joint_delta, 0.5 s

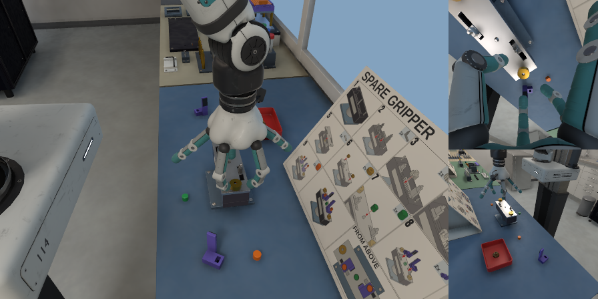R joints -26 17 131 0 32 112, 410 174 132, 0 0 -100, 8 -100 0, 71, tips 0 -51 147, 113 -37 129, 24 33 147, -23 32 147, -112 -36 130. Torso joints 760. Camera 364 -261 548, 4 77 -64, 100 -6 0

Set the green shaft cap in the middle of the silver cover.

R500500500500500500464t500522500i500500500m491487500r509487500l499500499
